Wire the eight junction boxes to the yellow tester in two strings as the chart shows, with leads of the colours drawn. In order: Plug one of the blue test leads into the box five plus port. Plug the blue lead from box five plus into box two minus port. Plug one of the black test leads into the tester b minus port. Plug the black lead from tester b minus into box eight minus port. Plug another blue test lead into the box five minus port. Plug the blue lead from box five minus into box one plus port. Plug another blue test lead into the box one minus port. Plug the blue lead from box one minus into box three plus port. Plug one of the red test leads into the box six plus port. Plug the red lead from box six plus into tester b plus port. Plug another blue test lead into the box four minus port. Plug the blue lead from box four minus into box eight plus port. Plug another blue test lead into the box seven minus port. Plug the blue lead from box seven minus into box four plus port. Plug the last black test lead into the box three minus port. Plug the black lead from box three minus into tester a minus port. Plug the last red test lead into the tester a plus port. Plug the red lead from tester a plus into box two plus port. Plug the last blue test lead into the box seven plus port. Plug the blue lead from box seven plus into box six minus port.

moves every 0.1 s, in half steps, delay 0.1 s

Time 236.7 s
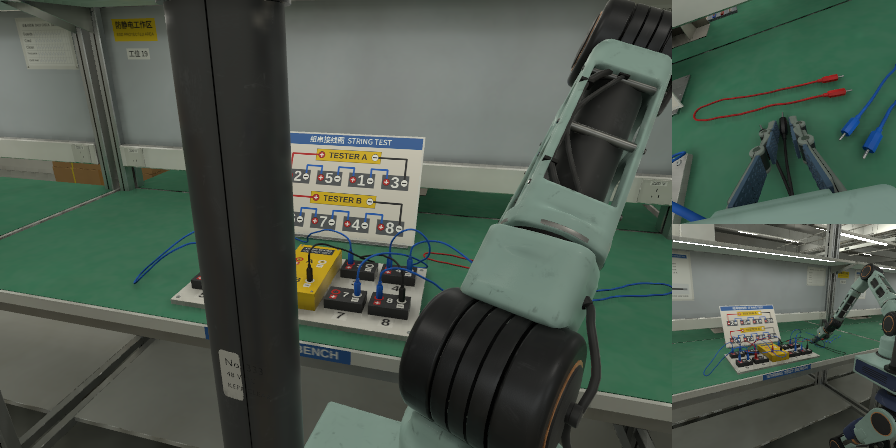C521 R593618467530564571592500461020e576498371

hold
hold
R500508500497500501480
hold
hold
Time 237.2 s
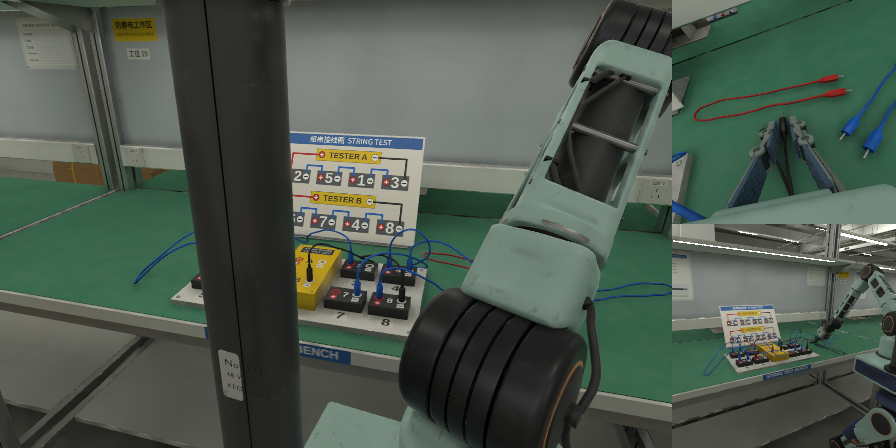C521 R593618467530564571592501461018e576498371

R505506496498500499500
hold
hold
hold
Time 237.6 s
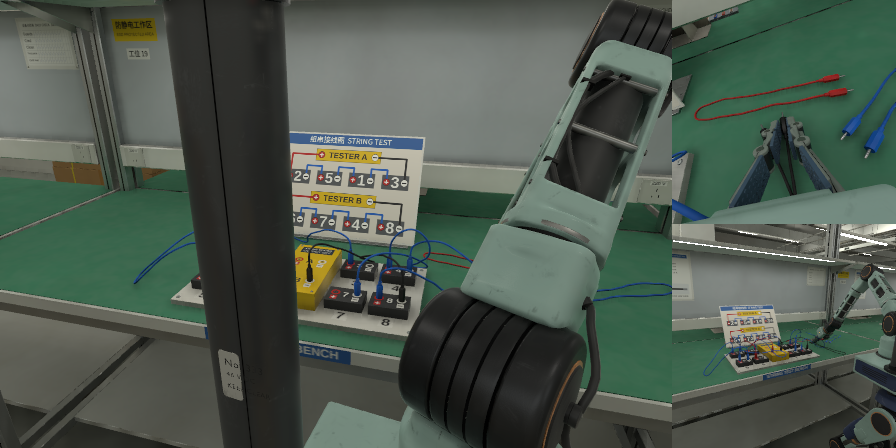C521 R593618467529564571592500462012e576498371

hold
R504486497
R501462498497498501500
R492432503495488502500
R487424503489478503500
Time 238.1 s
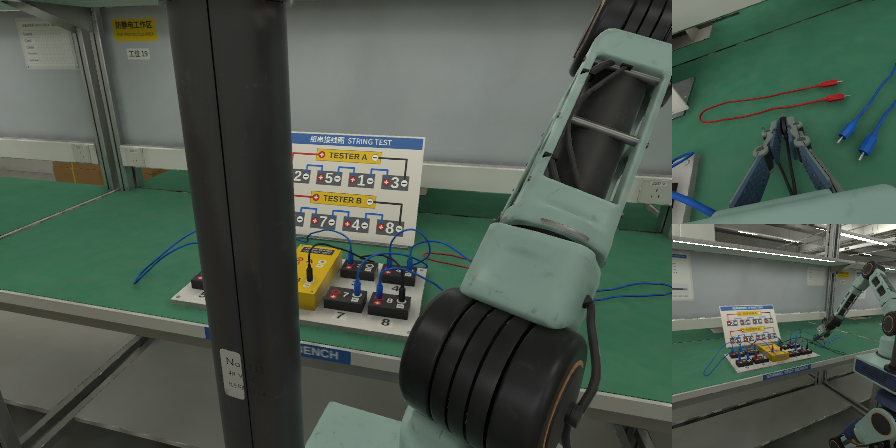C521 R593612466528565571593500463012e575495369

R489432503484468505500
R490444506482460504500
R493454505480458503500
R493458505479458501500
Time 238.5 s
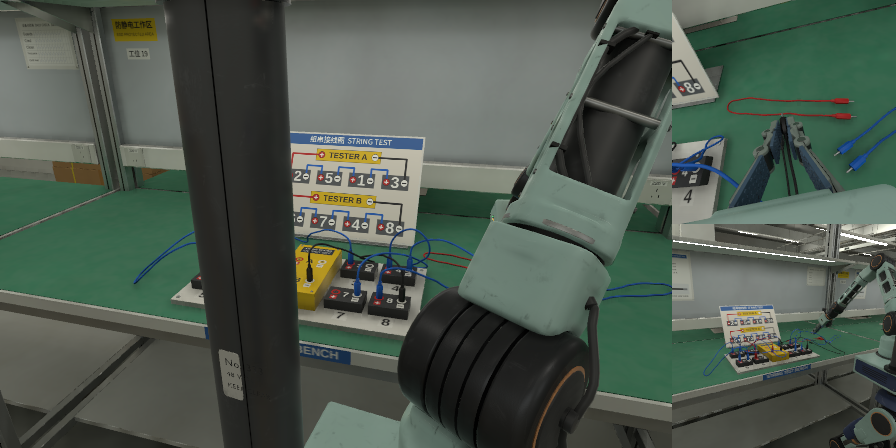C521 R590598467509574567599500487012e573486358

R491462504480460499500
R491462504480460499500
R490462506480460499500
R488464505481460497500e514520516
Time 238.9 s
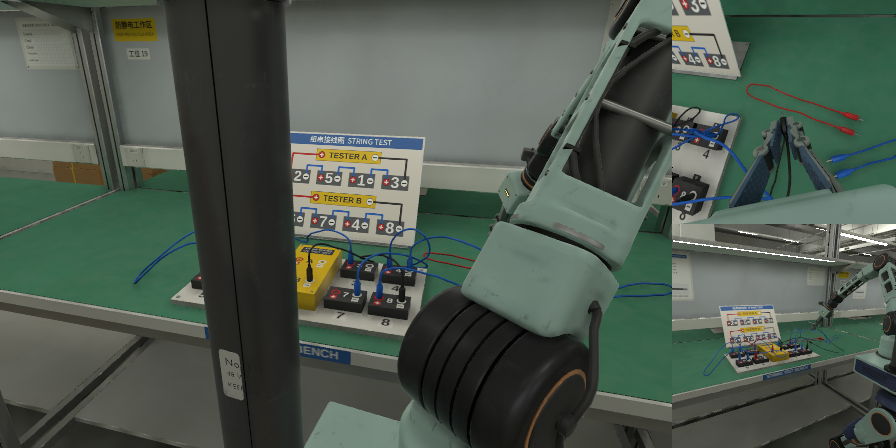C521 R588589468490583554598500519012e576486356

R484464505480460494500e509522522
R482464504481460493500
R478466507482458491500
R474468507483458489500
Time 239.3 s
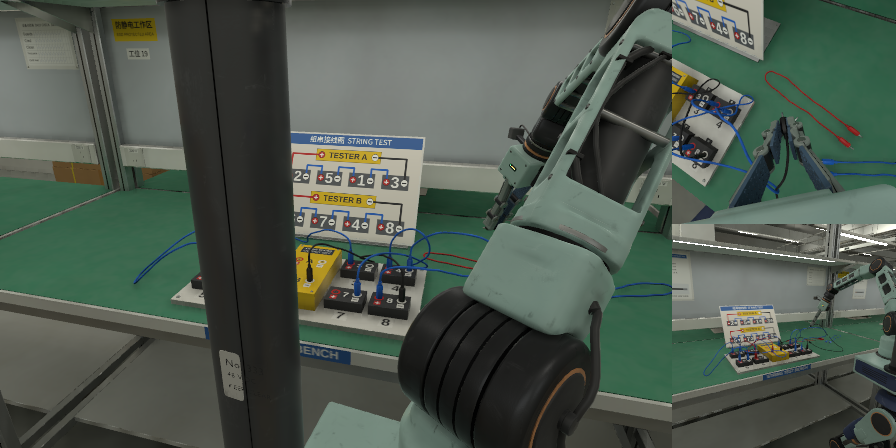C521 R585581469480590538588500547012e578491361

R470472507483460489500
R467474508484460487500
R464478509485460486500
R461482507488460485500
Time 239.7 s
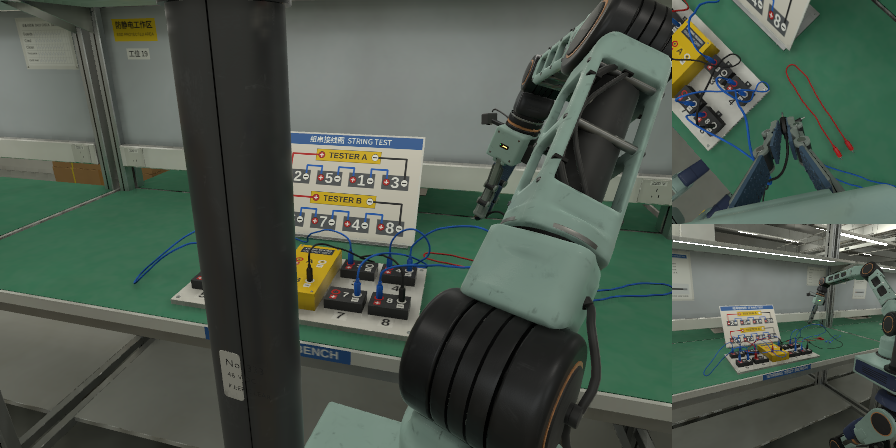C521 R578575471479596520569500573012e574496370

R459488506489460483500
R459490506489460483500
R459494506490460484500
R457496505491460482500
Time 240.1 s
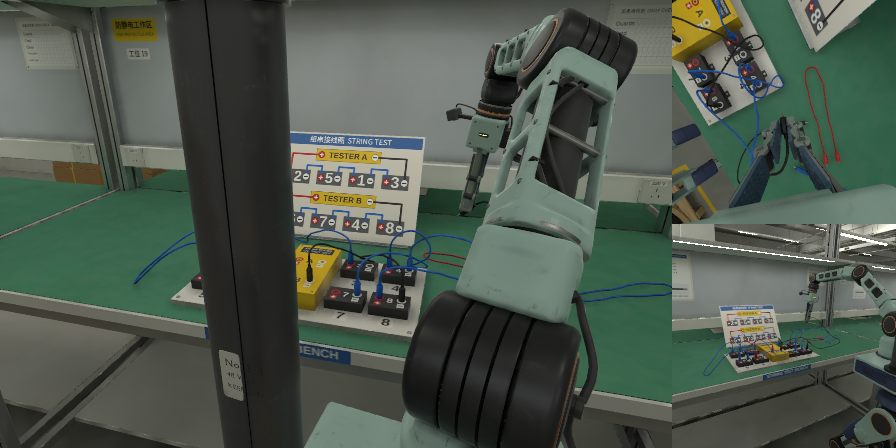C521 R569572472488599506543500590012e566500380

R457500505494460481500
R457500505497460480500
R458500503497460480500e469494509
R456500502497460480500
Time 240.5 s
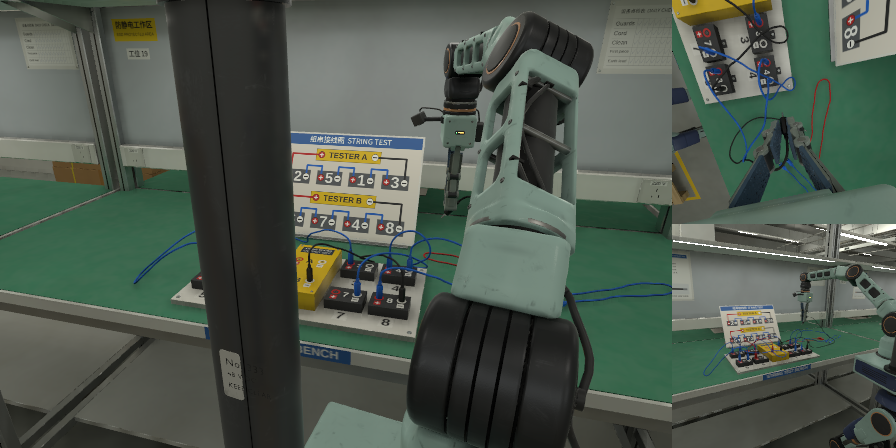C521 R560572473501600500514500599012e558500384

R455502504499458479500
R456500502501458480500
R457500500503458481500
R459502501505460482500
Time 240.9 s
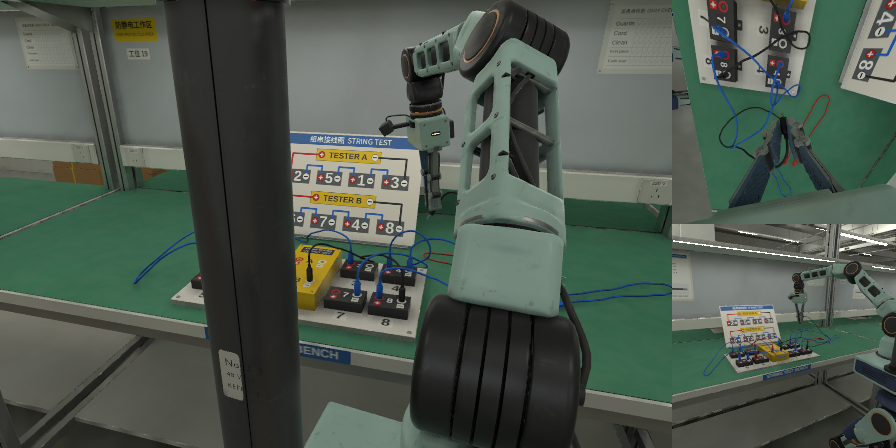C521 R550572473516599502482500598012e551497385

R459502501507460481500
R457500500507460481500
R460500500509460482500
R460502500508460484500e490472472
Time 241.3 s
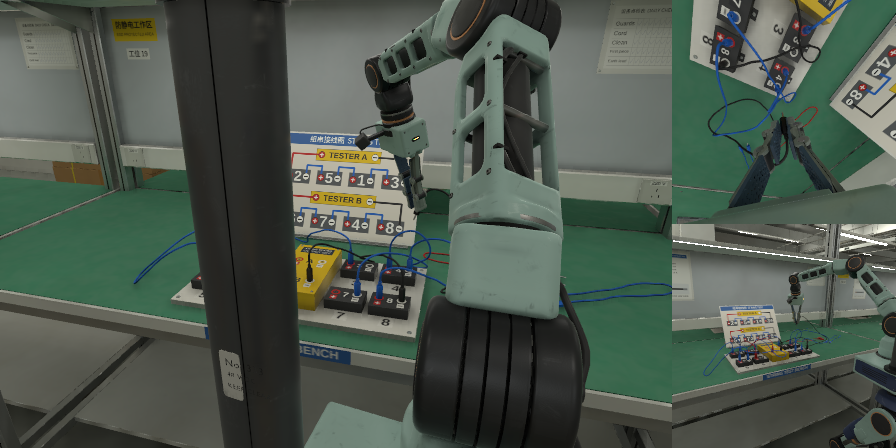C521 R541573474528595514453500588012e545491380

R460504500510460485500e494474472
R461504502512458486500
R462504501514458487500
R462508499515460488500
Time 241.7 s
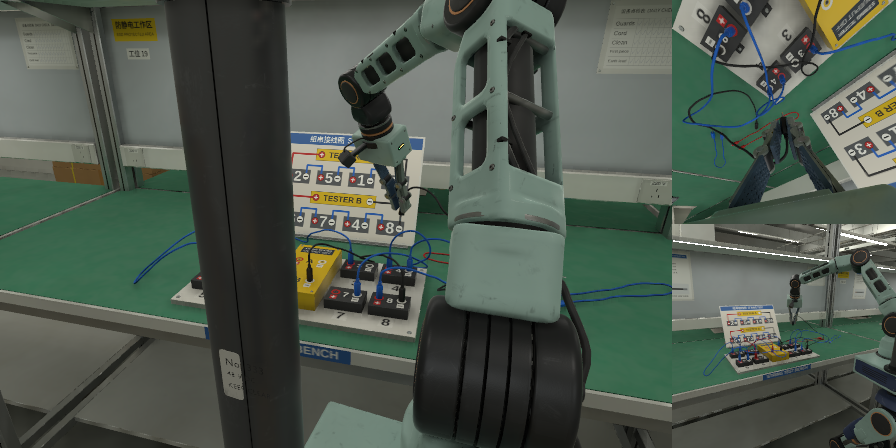C521 R533573474531589532428500570012e542485374

R464512500515460488500
R463516501516460490500
R461528502517460493500
R461546502515462492500
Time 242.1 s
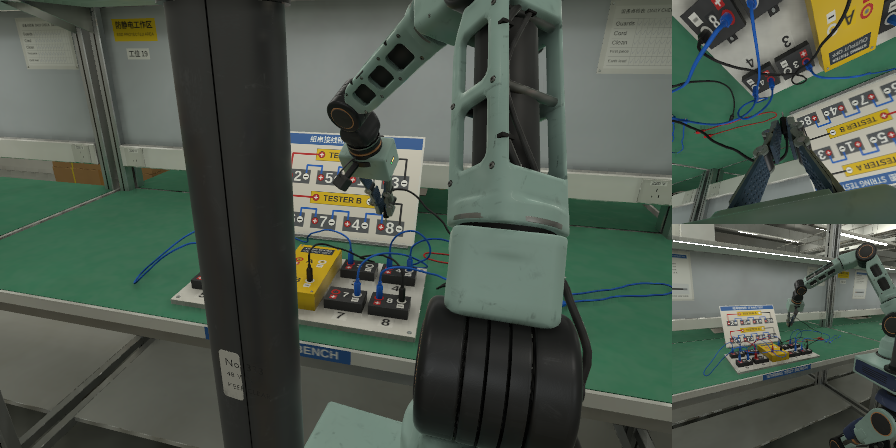C521 R525576474526581552411500545012e540479367

R466568501512472495500e493510514
R477580502505484498500
R488576501502492501500
R494564499
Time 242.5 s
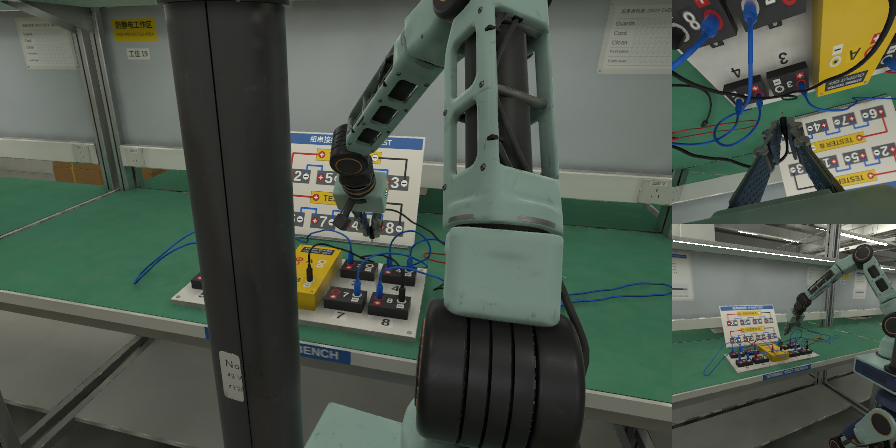C521 R519591474518577561404500528012e538481370

R498546499
R500530500
R502516501
hold
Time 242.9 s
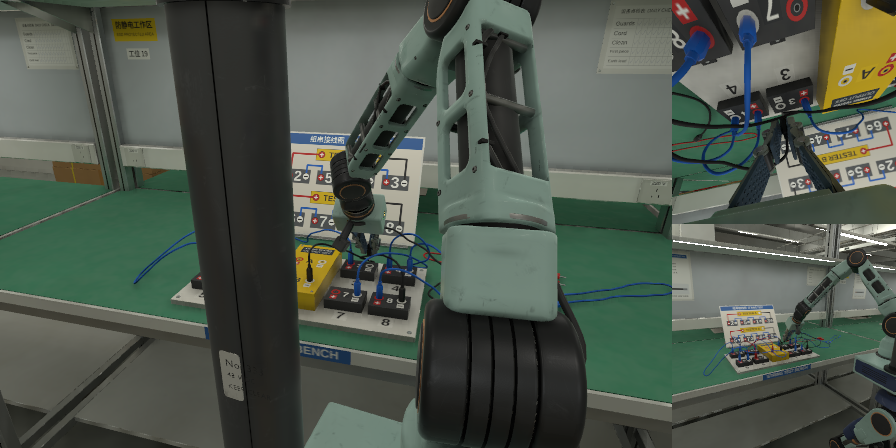C521 R518601474518577562404500528012e537485376

R500500500
hold
hold
hold
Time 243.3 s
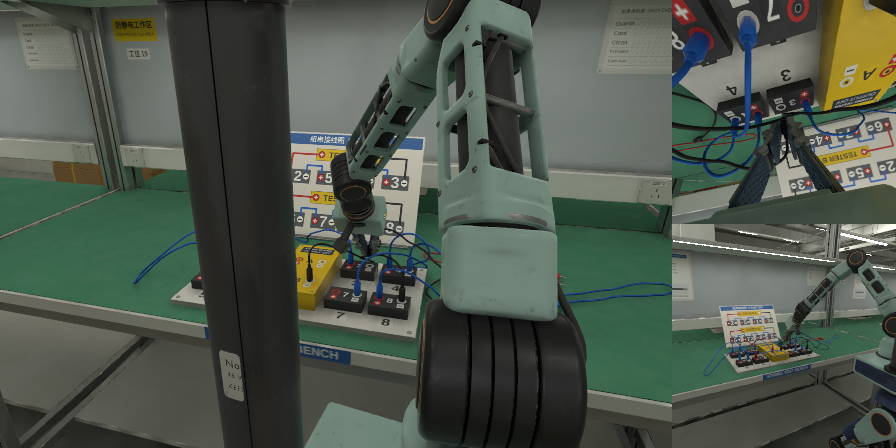C521 R518601474518577562404500528012e537486376

hold
hold
hold
R500504500
R499510502
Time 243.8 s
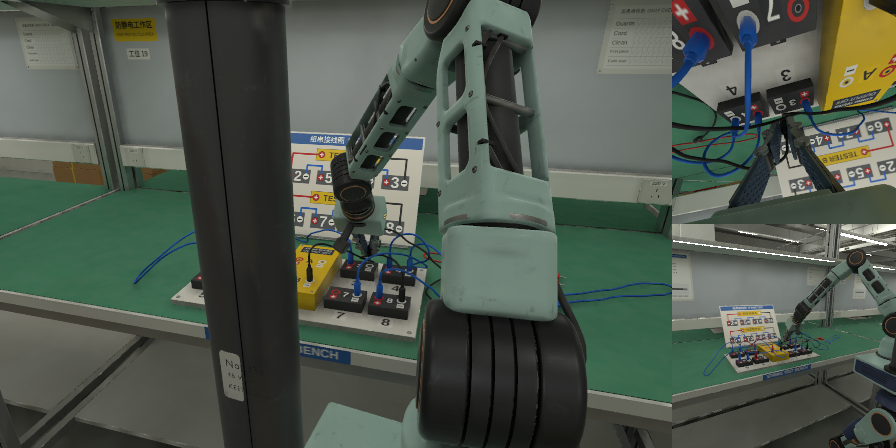C521 R518601474518577562404500528012e537486376

R499512502
R500512500
R500512500
R500510500
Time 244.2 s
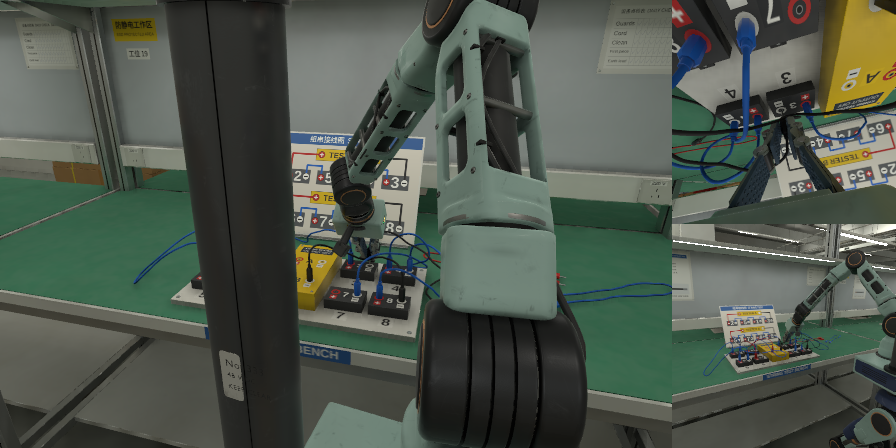C521 R518603475518577562404500528012e537487377

R500506500
hold
hold
hold
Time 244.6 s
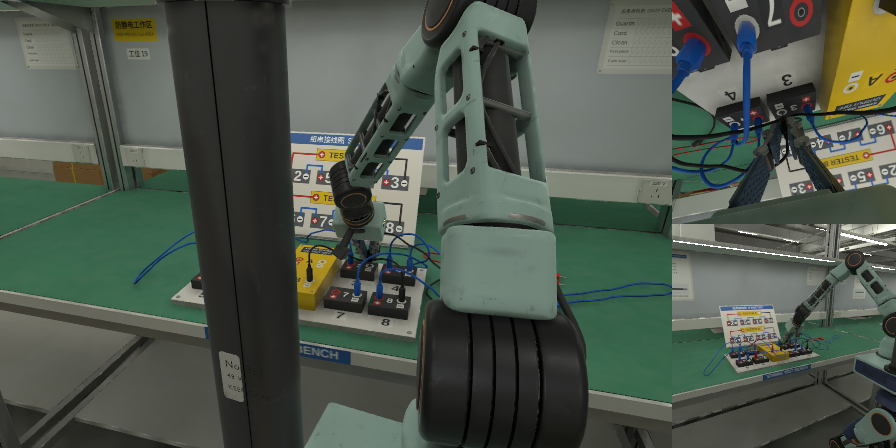C521 R518604474518576562404500528012e537487378

hold
R499504502
R499506502
hold
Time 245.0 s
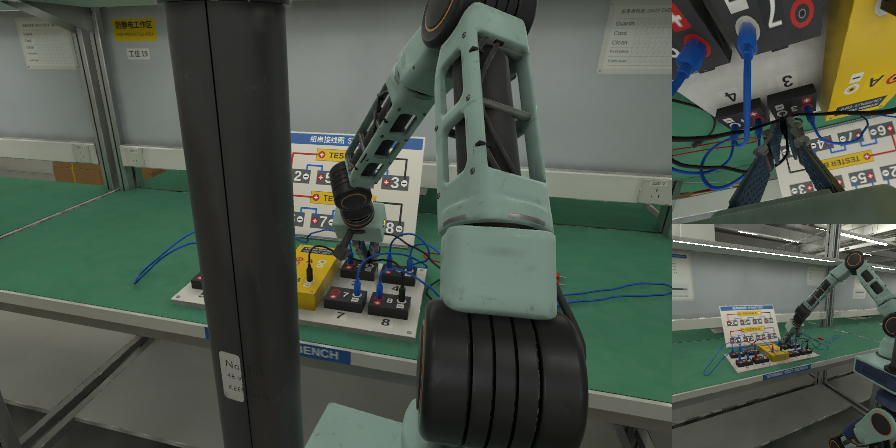C521 R518604474518577562404500528012e537488378

hold
R499514502
R499524502
R499528502
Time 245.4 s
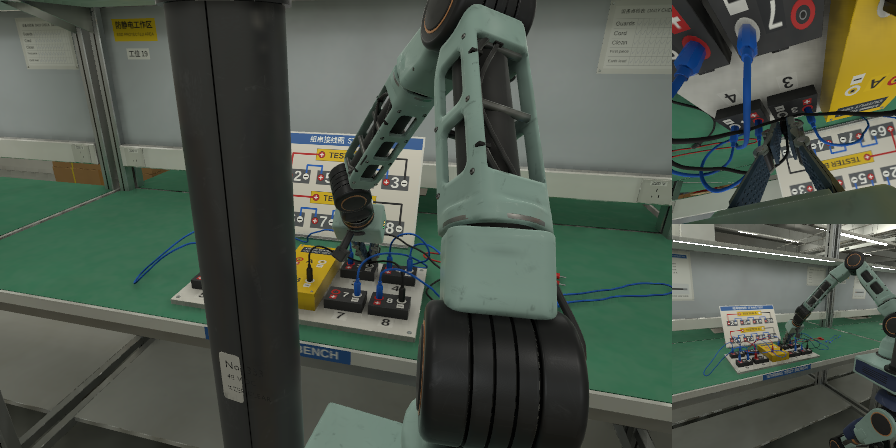C521 R518606474518576562404500528012e537488379

R500530500499500502500
R500530500
hold
hold
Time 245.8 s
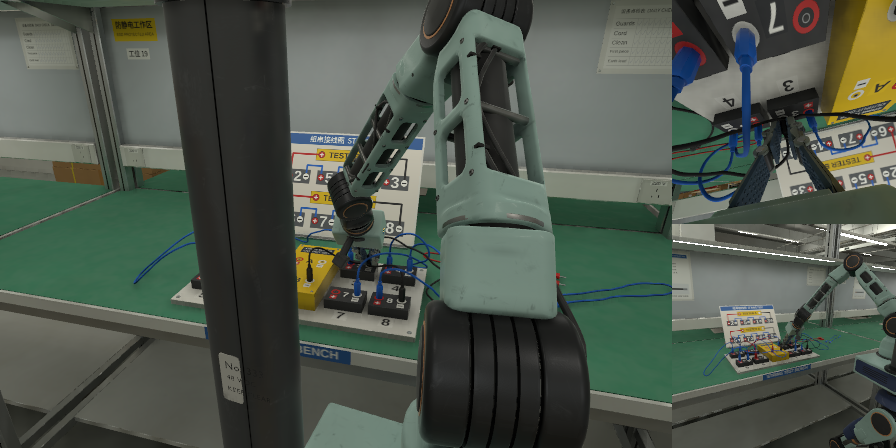C521 R518607474518575564404500528012e537489380

R500508500
R500498500
R500496500
hold
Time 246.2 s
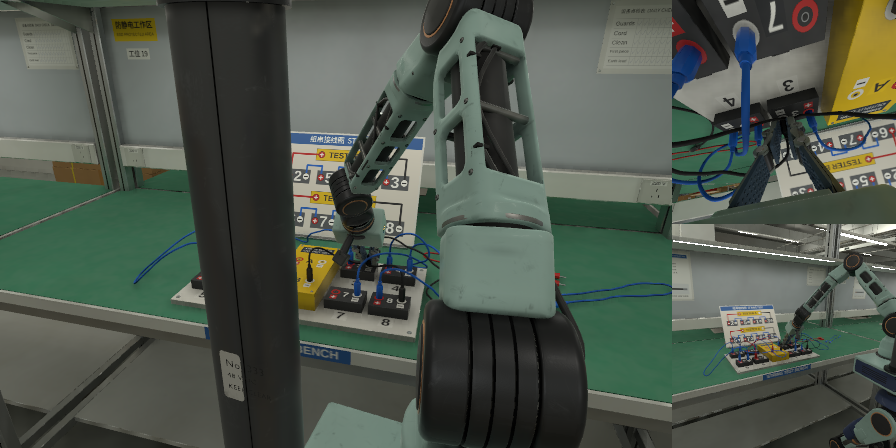C521 R518607475518576562404500528012e537489380

hold
R498496499500500500511
hold
hold
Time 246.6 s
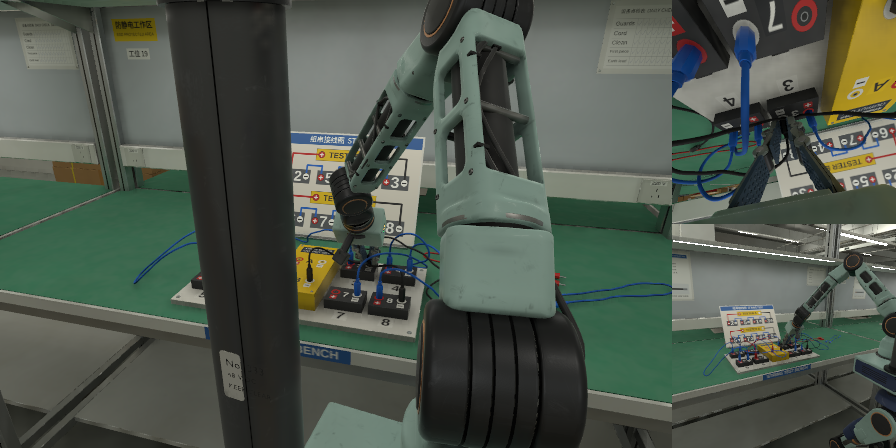C521 R518607475518576562404500528016e537489380

hold
R499492488500500500505
R492476467
R492448453500498500500
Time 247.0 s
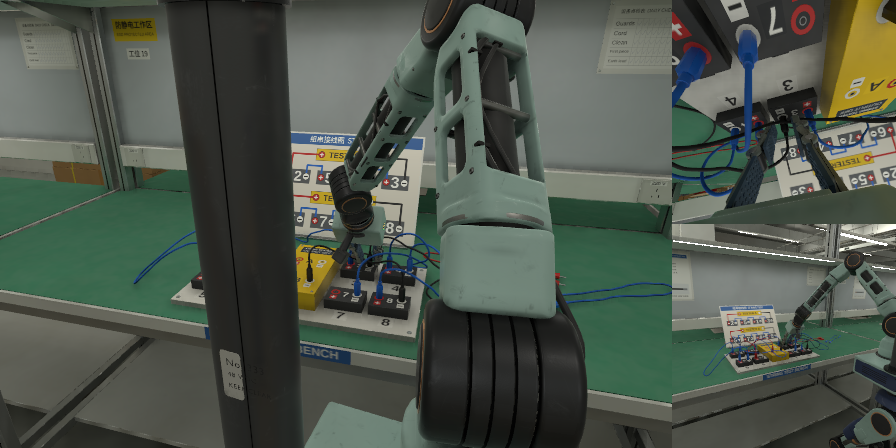C521 R517604471517576562404499528028e537486376

R500420448497496501500
R511416456490490502500
R517430475484480501500e537466436
R519446489479474502500e567488460
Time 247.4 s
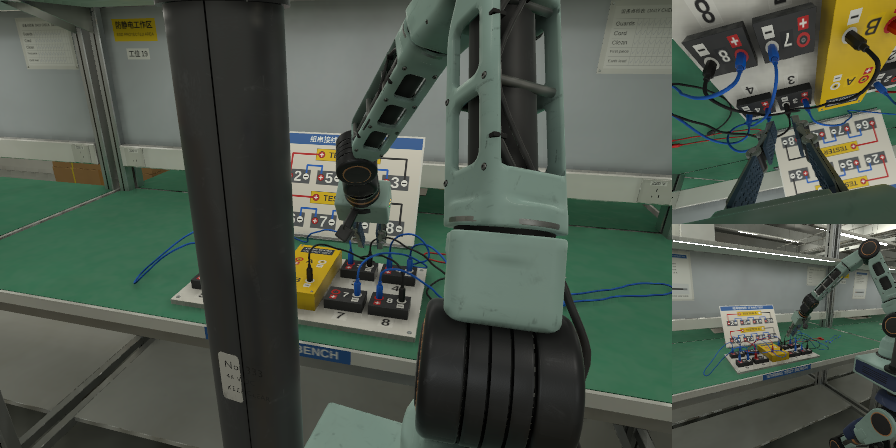C521 R518589463513579560402500522028e537476363

R526450493476470503500e583502473
R531456489474466502500e591514484
R536458487471462499500e590524495
R545464483468456497500e585534505
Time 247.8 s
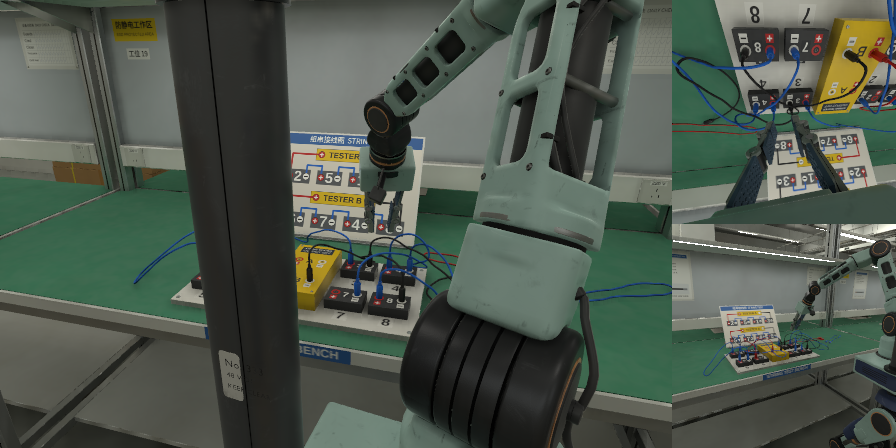C521 R524578460500589546400501498028e553476356

R550470476464452495500
R553478475465452493500
R550488476469456491500
R542494479473464491500
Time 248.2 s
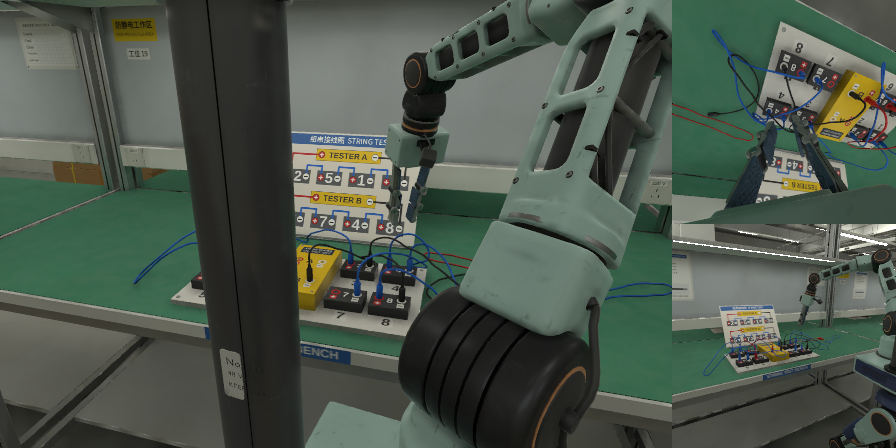C521 R535572455492597522407500464028e568483358

R533498483478472491500
R520500492488484494500
hold
R501500498
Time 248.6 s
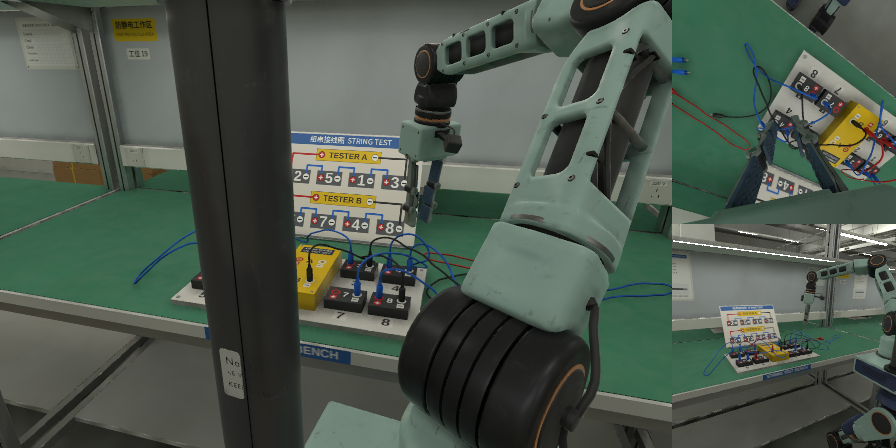C521 R540572452494599508414499449028e571488364

hold
hold
B505502500
B516506500
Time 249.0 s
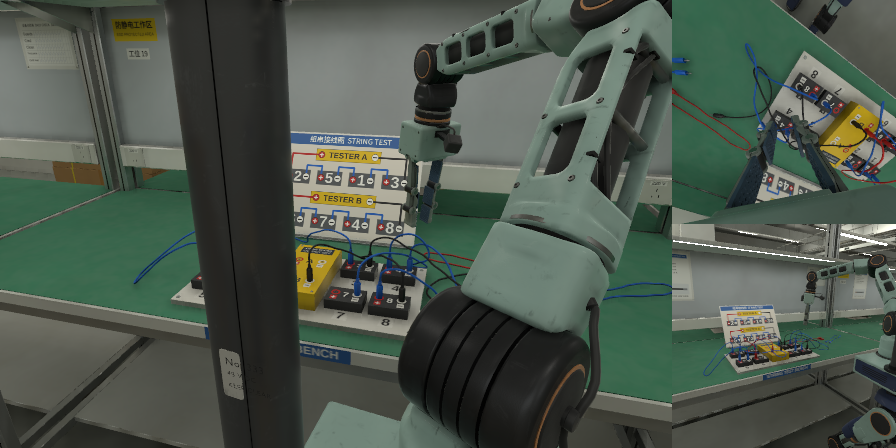C521 R540572453495599509414500449028e571488364

B531511500
B543516500
B550519500
B554520500
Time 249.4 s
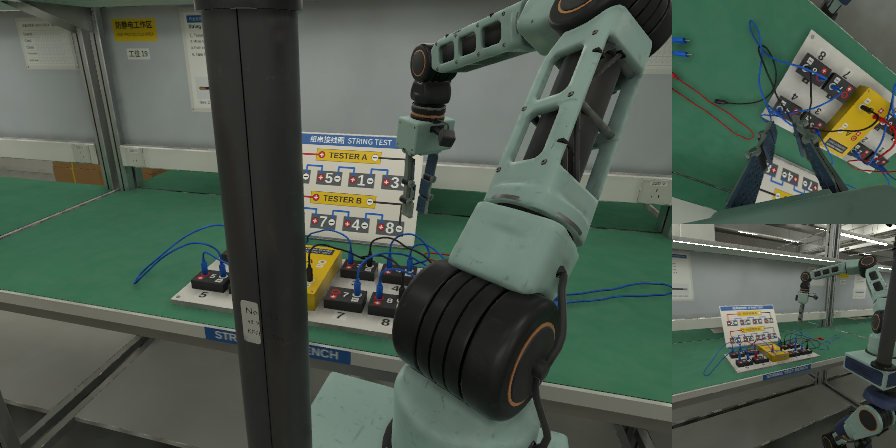C521 R541572468495599509414500449028e572488376

B553519501
R502500501 B549517501
B539514500
B526510500
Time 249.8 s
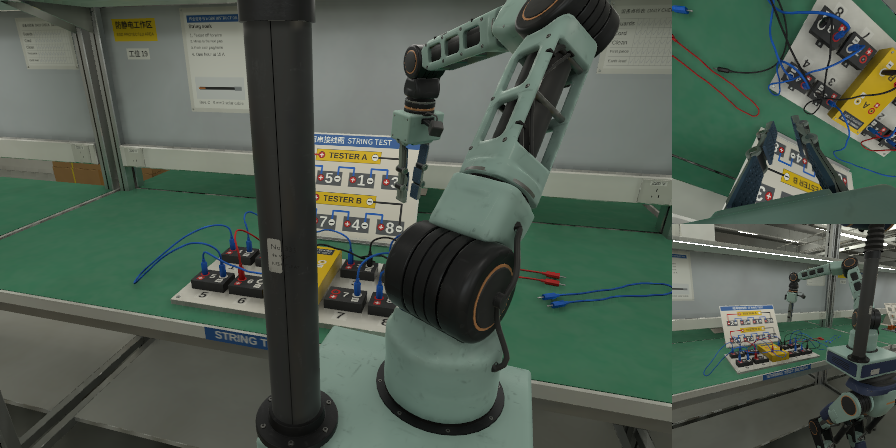C521 R542572492495600508414500449028e572488400

B511504500
hold
hold
hold
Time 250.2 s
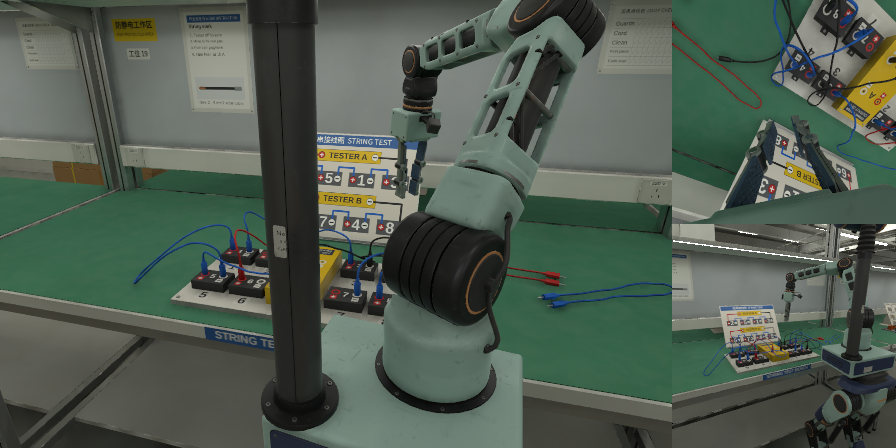C521 R542572496495600508414500449028e573488408

hold
hold
R515500492492488494500
R531498484484474487500
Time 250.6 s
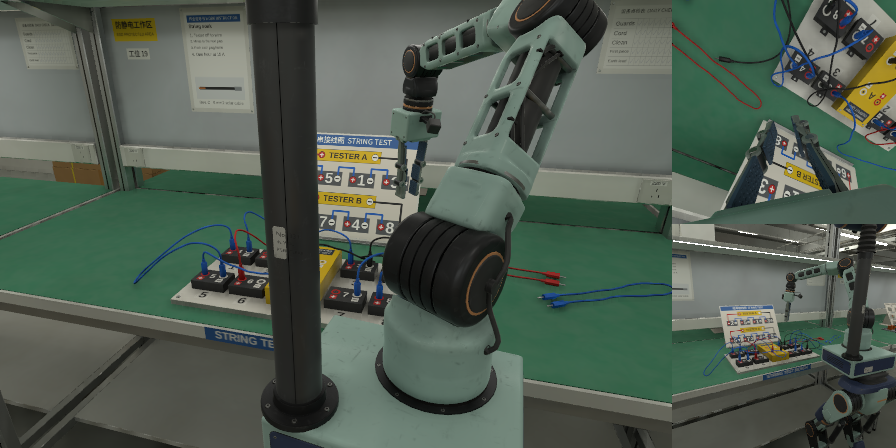C521 R542572496495600508415500448028e573488408

R545498478476460481500
R553500471473452475500
R557502468473448470500
R558504467475444465500
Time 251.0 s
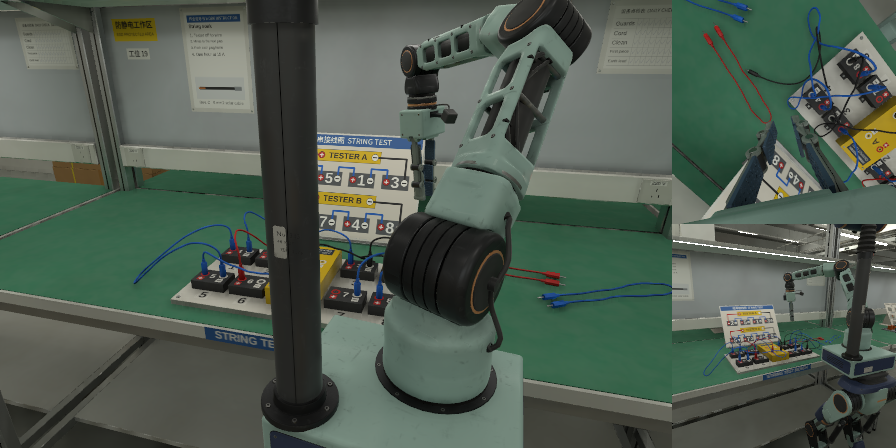C521 R552572491511599491436500424028e571491413

R553514467479446462500e487496507
R549524469482446461500e489494499
R543538473487446460500e487488495
R535550475491448460500e485488494
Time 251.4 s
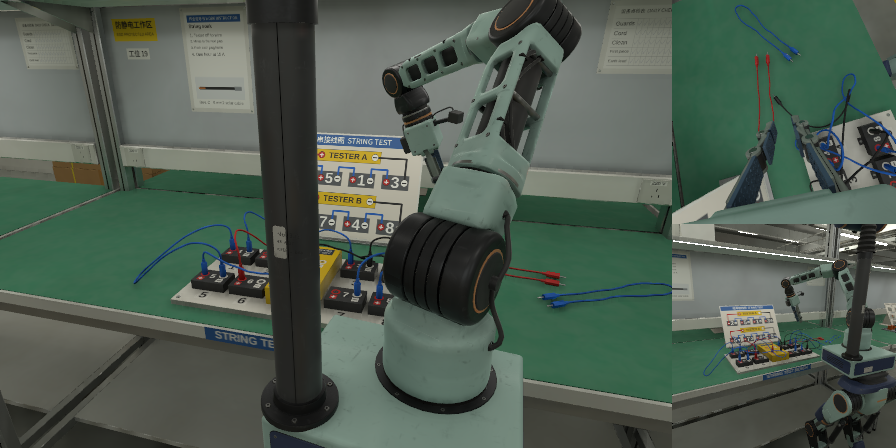C521 R564576484542590488472500404028e568491414

R524566479496446460500e485494503
R520580483498448461500e486504515
R520582488500464473500e496518525
R521580490502482487500e509530527
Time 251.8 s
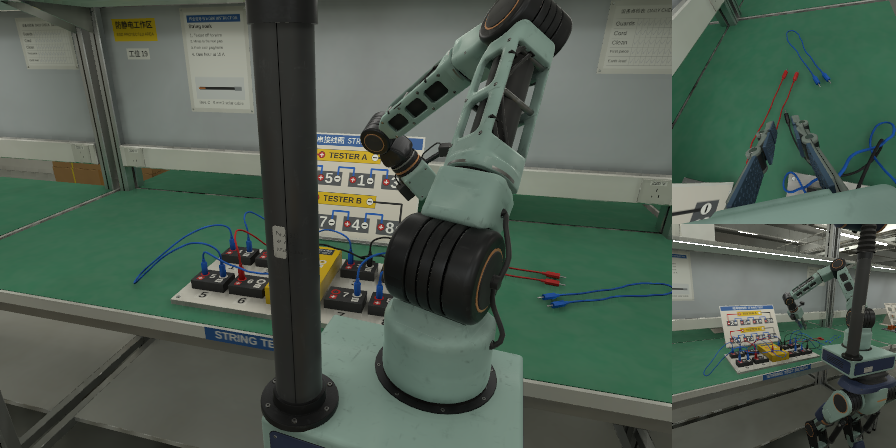C521 R570591480568573507511500401028e565490415

R521564495
R516542499500498500500
R511520501
R504508500
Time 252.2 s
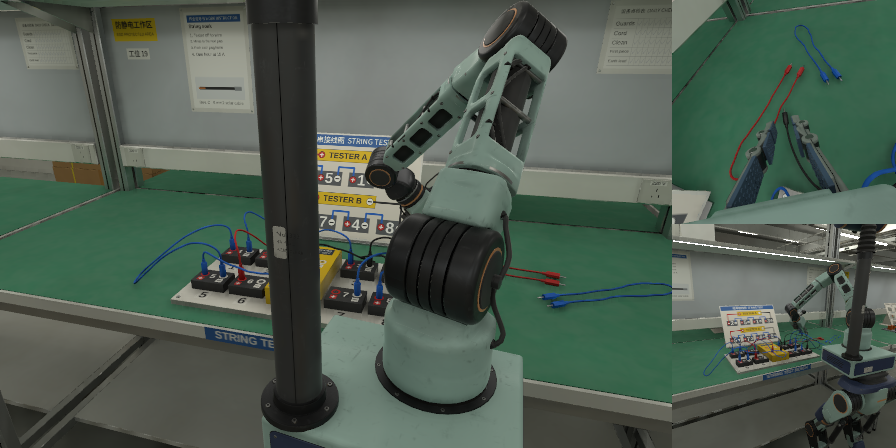C521 R574603479570570511516500401028e567495420

hold
R500500500
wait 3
R514516503500504500492
R529532506500508500500
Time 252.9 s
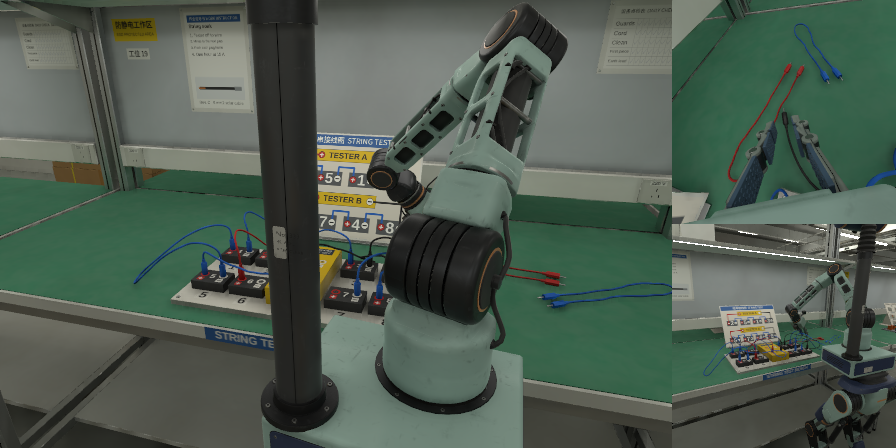C521 R574603479570570511515500401028e567496420

R534542508500510500500
R530542507500510500500
R525538504
R517532502e516524508
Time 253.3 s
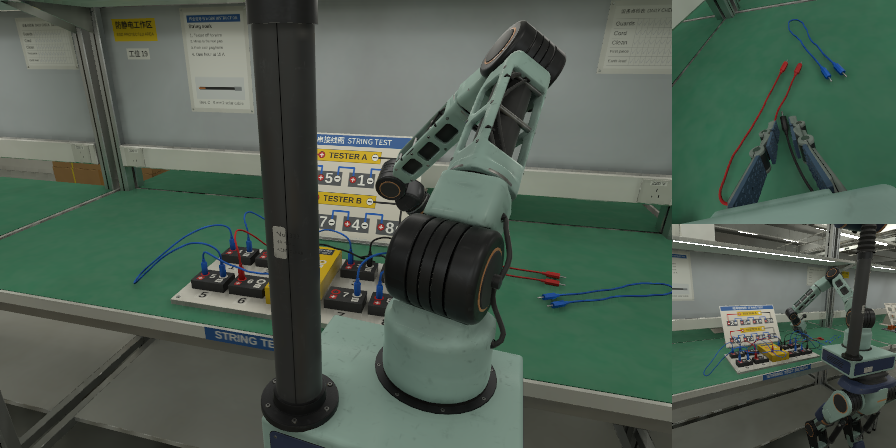C521 R581612480571570506508500400020e570502424

R511526501
R509520500
R506510501
hold
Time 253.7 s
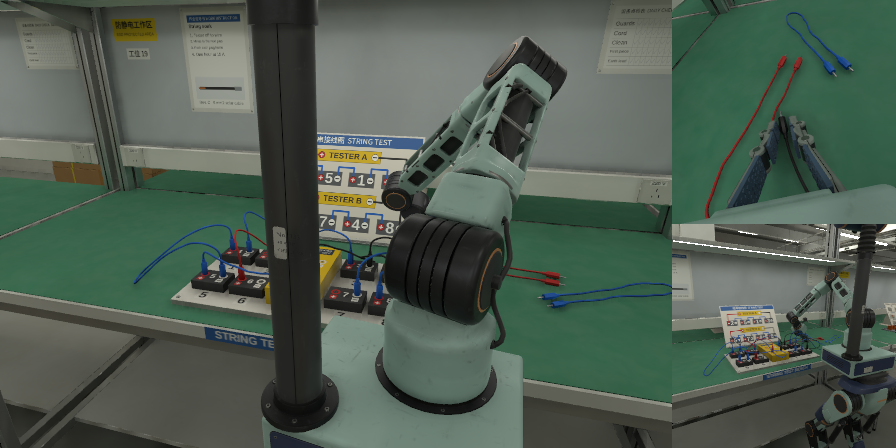C521 R584617481571570506508500400020e572506426

hold
R503506499499500502490
R503506499499500502490
R503506499500500500490
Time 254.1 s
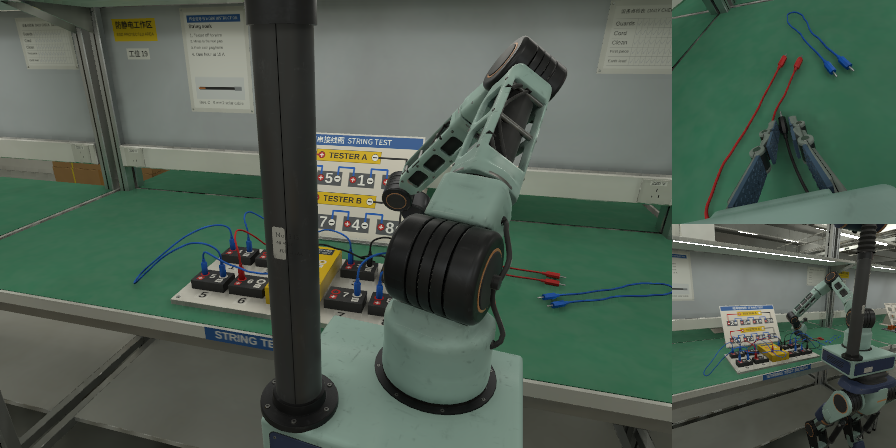C521 R584617481571571506508500400017e572506426

R501504498500500500487
hold
hold
hold
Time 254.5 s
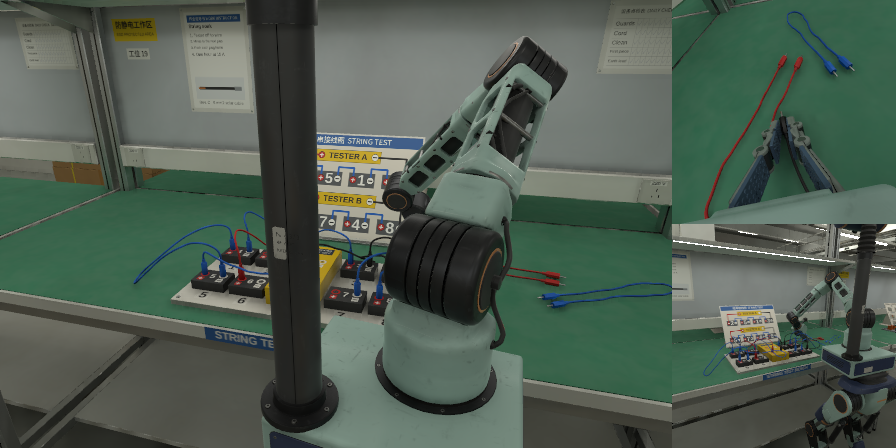C521 R584617481571570506508500400012e572506426

hold
R501484498
R500460500
R494432499500496504500
R486418497499492511500e502440443
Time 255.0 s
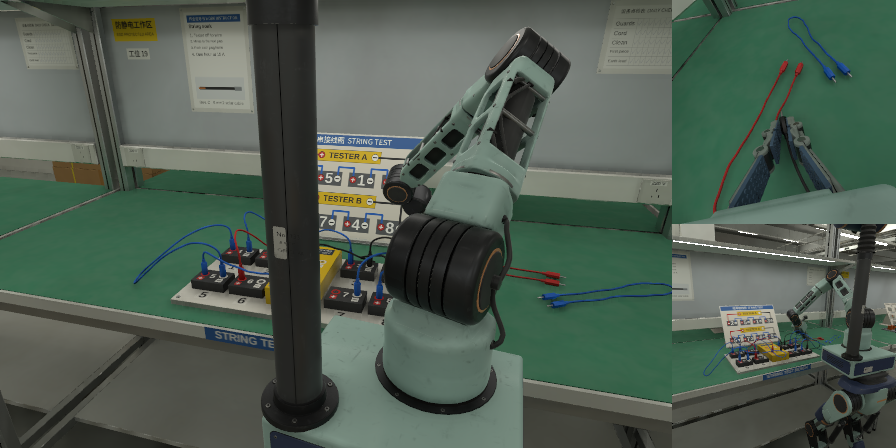C521 R584612481570571506509500400012e572503424

R483412498496486521500e512434423
R483414498493480528500e514434411
R483418498493476532500e516442407
R480422499492474534500e521458412
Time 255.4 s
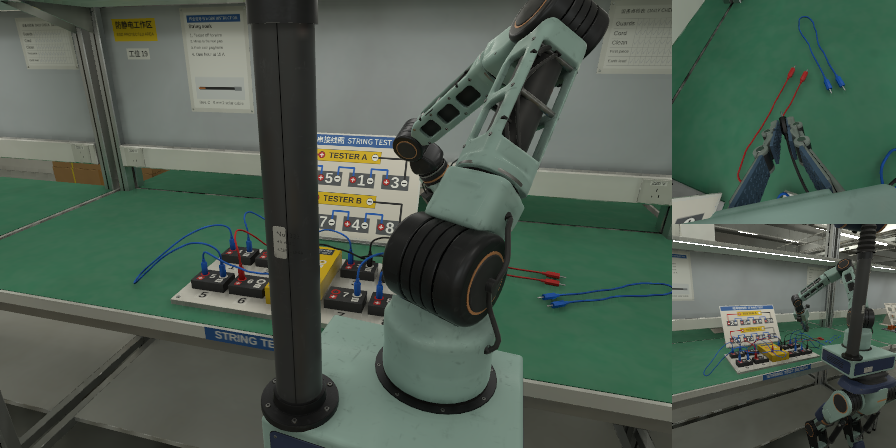C521 R580593480556582512521500402012e573489408

R475428501489472535500e523478429
R466434501487472534500e526494448
R453444500485474533500e530508473
R441456501484472532500e532520494
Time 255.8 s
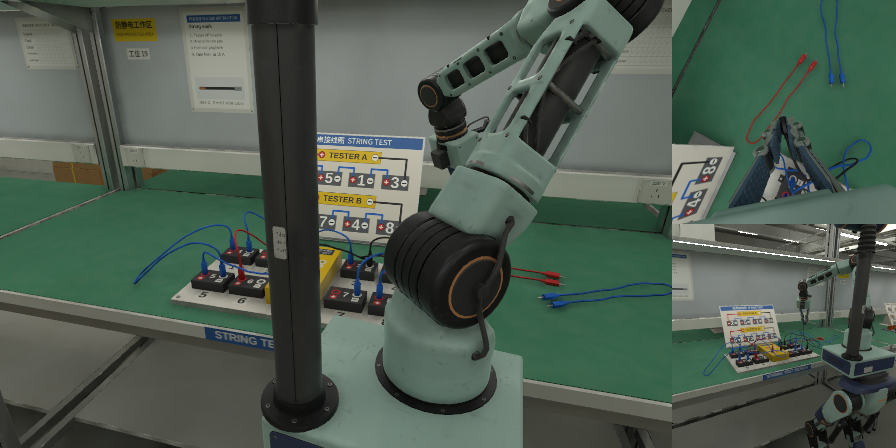C521 R573577480531594514541500409012e578483392

R432472501481472533500
R426486500479474532500
R421496500477472531500
R421502500476472528500
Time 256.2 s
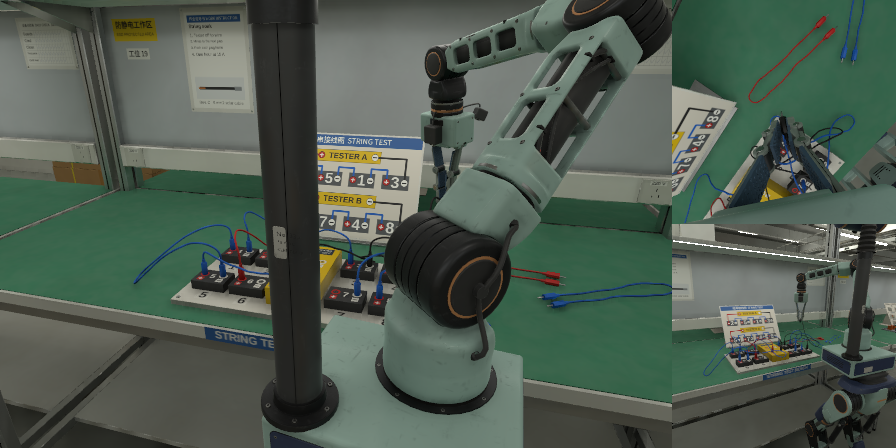C521 R558571480505600504559500419012e584488394

R421504500476474526500
R419504501475474527500e500556574
R420506502474472525500e491558579
R423506501473472522500e477556580
